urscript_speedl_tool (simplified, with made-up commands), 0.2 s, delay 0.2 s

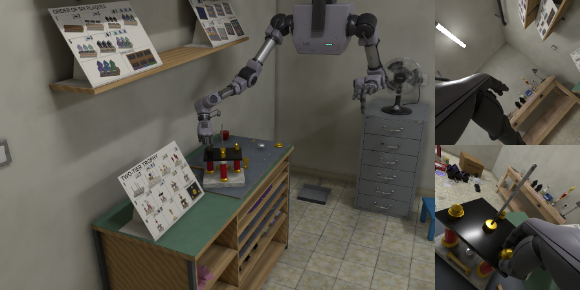R -75 795 1897, 0 100 1, 10 1 -99, 19, tips 15 30 124, 22 64 125, 5 64 124, -12 42 57, -27 39 52. L 617 548 1736, -31 65 -69, 48 73 48, 96, tips 15 12 123, 26 -105 124, 5 -106 125, -16 -106 122, -40 -102 103. Base. Camera 975, -2 38 92, 100 4 0

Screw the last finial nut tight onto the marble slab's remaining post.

right: speedl(in_tool([0.001, 0.004, 0.001, -0.01, 0.03, 1.84]), a=5)
right: rq_move(246)
right: set_thumb([0.000, -0.006, 0.003])
right: set_index([0.000, 0.000, 0.000])
right: set_middle([0.000, 0.005, 0.001])
right: set_ring([0.000, 0.000, 0.000])
right: set_little([-0.002, 0.006, -0.005])
left: speedl(in_tool([0.000, 0.000, 0.000, 0.00, 0.00, 0.00]), a=5)
left: rq_move(0)
left: set_thumb([0.000, 0.000, 0.000])
left: set_index([0.000, 0.000, 0.000])
left: set_middle([0.000, 0.000, 0.000])
left: set_ring([0.000, 0.000, 0.000])
left: set_little([0.000, 0.000, 0.000])
set_base([0.000, 0.000, 0.00])
